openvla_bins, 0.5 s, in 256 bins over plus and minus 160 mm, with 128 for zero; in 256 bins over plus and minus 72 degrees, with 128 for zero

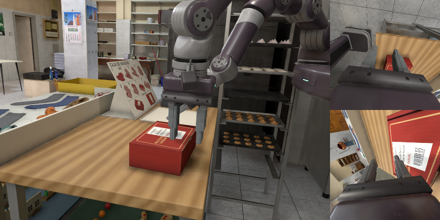R 1 -5 802, -77 52 36, 57 82 3, 50. L 45 50 512, -2 94 33, -95 -12 27, 43. Base. Camera 347, 4 -97 -25

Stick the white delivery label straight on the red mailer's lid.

190 94 99 130 126 135 138 128 128 128 128 128 128 118 128 128 128
